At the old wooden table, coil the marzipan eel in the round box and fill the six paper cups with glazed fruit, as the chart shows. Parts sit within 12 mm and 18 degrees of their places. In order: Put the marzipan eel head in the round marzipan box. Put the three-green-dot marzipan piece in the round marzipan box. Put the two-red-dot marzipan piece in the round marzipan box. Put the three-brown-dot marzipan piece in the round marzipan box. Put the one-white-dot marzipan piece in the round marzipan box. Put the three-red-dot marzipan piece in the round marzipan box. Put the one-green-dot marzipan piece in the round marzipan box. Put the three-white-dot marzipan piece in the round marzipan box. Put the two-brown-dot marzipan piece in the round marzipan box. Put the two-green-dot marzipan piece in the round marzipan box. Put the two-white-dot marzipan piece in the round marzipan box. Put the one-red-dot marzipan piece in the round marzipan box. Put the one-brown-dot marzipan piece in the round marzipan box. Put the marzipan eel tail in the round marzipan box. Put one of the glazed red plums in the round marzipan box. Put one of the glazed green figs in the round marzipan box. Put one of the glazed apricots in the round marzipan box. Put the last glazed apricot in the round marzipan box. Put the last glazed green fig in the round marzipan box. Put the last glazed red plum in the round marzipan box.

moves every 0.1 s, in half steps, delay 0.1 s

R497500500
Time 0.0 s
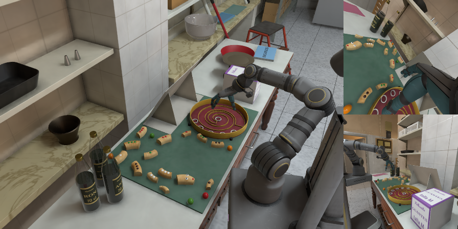C538 R559702524500600501401500517081t513490603i518589604m503590605e626647457

R497494500
R498480499e500482500
R498462499e500464500
R498450499e500450500
R497452500e500450500
R497464500e499460502
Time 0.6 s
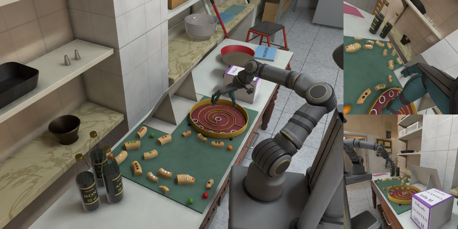C538 R559696524500600501401500517081t513490603i518589604m503590605e626640456

hold
hold
hold
hold
hold
B500498498
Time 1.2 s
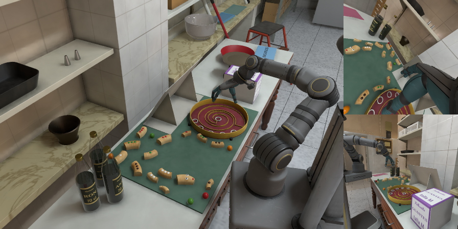C538 R559692524500600501401500517081t513490603i518589604m503590605e626637456

B502490488
B505476473
B507462458
B508451445
B509444437
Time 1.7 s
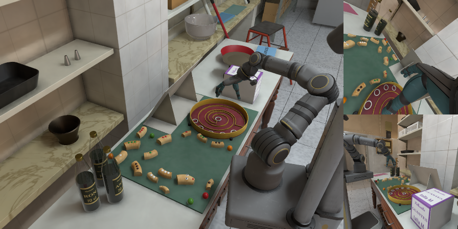C538 R569692539500600501403500526081t513490603i518589604m503590605e630637468

B509443435
B508446439
B507453447
B506464460
B504478476
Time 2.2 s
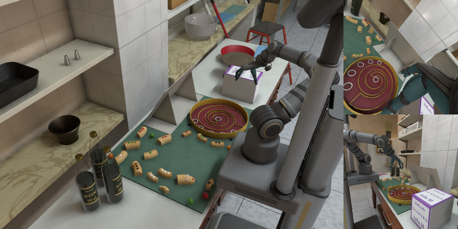C538 R597693572500600500411500546081t513490603i518589604m503590605e640637487

hold
hold
hold
R499500502
hold
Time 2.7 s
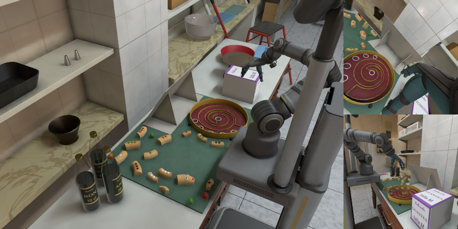C538 R601692575500600501413500549081t513490603i518589604m503590605e641637489

hold
hold
E505500
E526500
E558500
E589501
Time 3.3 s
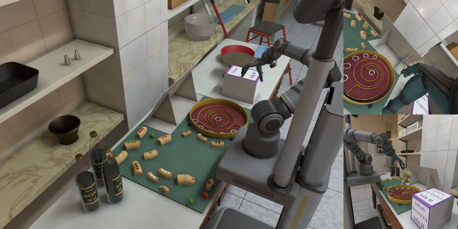C538 R601692575500600501413500549081t513490603i518589604m503590605e641637489

E608501
E609501
E591501
E558500
hold
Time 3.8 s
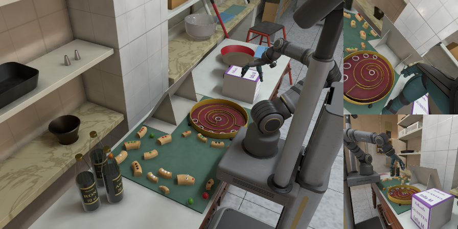C538 R601692575500600501413500549081t513490603i518589604m503590605e641637489

hold
hold
hold
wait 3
Ri499500500m500494500
Ri497500500m500472495
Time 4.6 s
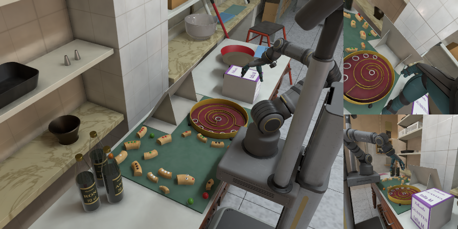C538 R601692575500600501413500549081t513490603i518589604m503588605e641637489

Ri496500500m501453477
Ri496500500m502458464
Rm503477467
hold
Rm500498493
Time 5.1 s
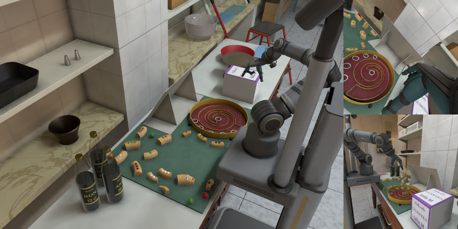C538 R601692575500600501413500549061t513489603i513589604m505537567e641637489

Rm500500495
hold
R497494502500502500500m500500498
R498480507502504499500
R497460512505510496500
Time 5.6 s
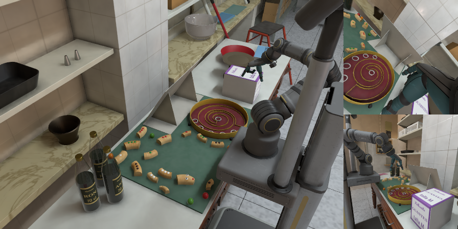C538 R601691575500600501413500549061t513489603i513589604m505537562e641637488

R495438516506516495500
R488416521508520494500e461452487
R478396524511524495500e447442485
R463380524514528495500e431436481
R449370522514530495500e419434477
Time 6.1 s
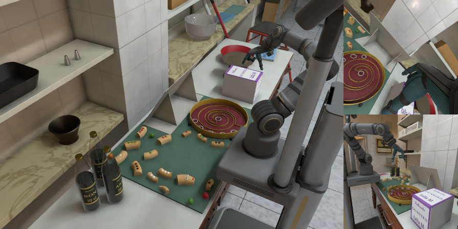C538 R598672580505600508422499563061t513489603i513589604m505537562e631626485

R434368518515534497500e406436480
R417374516513536498500e393440479
R399386514513536501500e381448483
R379404514512536503500e372458487
R359428514509534506500e365470495
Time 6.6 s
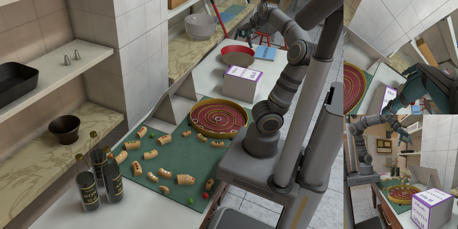C538 R579644584510598516442493581061t513489603i513589604m505537562e607613481

R343458516506530505500
R333490516503526508500
R330520518499524508500e367514518
R335548519496522508500
R347574521491520509500
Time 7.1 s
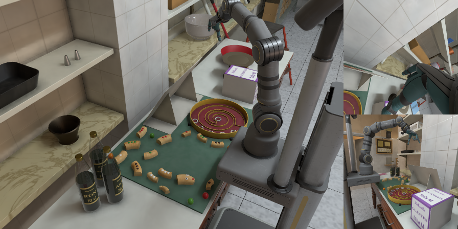C538 R542642587508599515462489592061t513489603i513589604m505537562e575613484

R363592519490518510500
R380602516488518511500
R399604512489516508500
R420600509489514508500
R438588506490512507500
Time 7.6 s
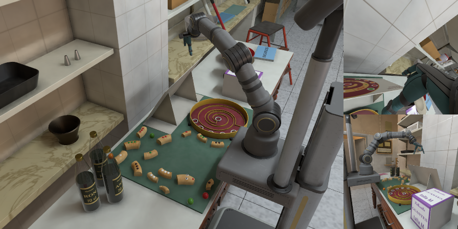C538 R516665590503600505476496597061t513489603i513589604m505537562e555624491

R456570505492510506500
R472548503494506505500
R487526502
hold
hold
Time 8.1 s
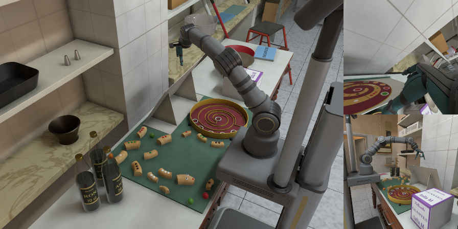C538 R509675590500600500480500598061t513489603i513589604m505537562e551628494

hold
R501500487500492500500t500503501i500493502
R502500472498482501500t500508501i500487501
R502498442497464502500t500511501i500485501
R504498418496446501500t500512500i500489500
R505500395494432502500t500511500i500496500
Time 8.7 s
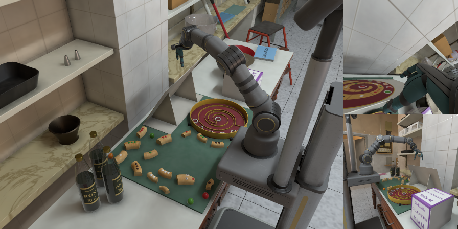C538 R509676584499600499466501594044t513499605i513574605m505537562e558622489

R505504385494422502500t500503500i500496500
R505512378491420501500t500513500i501484499m500500498
R505524378493418500500t500501500i500499500m499500500
R504542376492418499500t501515499i501489499m500500499
R503556379492418499500t500498500i500507500m500500501
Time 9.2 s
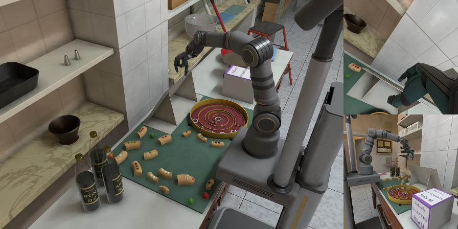C538 R511679557500600494419504558028t513510605i513565605m505537562e577613483

R503570379490418497500
R502580377490418497500i499508500
R504590376492418496500
R502596377492418496500
R502602377492418493500
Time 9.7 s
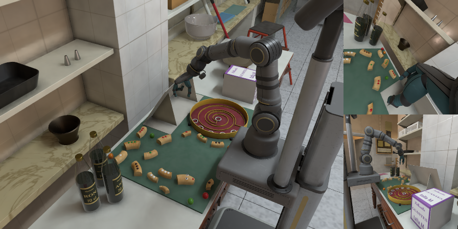C538 R512696529508599492400508498031t513509605i513570605m505537562e578612482

R501606376494418492500
R502608374495418494500
R504606376495418494500
R504602376497418492500
R504598376497418492500e421538491
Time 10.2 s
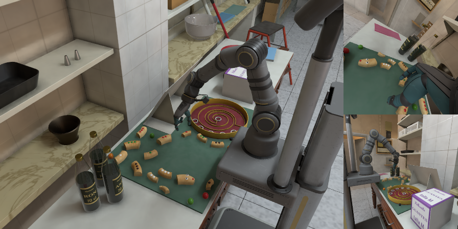C538 R512720500518598496423512438032t513509605i513570605m505537562e563617484

R505590375500418493500e423540479
R505582375500420493500
R504570380501424494500
R504558393501430494500
R503542419502446496500
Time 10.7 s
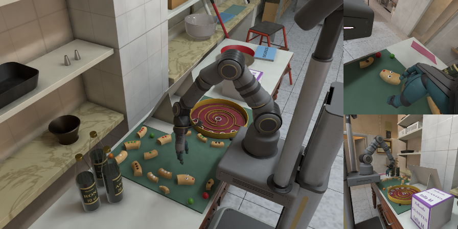C538 R513739473522597509475515404032t513509605i513570605m505537562e548627478

R503528446502464499500
R503514473500482500500
hold
hold
hold
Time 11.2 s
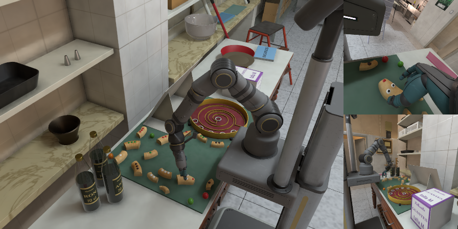C538 R514744463521597515497516401032t513509605i513570605m505537562e544630475

hold
hold
R500498503
hold
R500498503
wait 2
R498508504
R496520505500502500500
R495532504
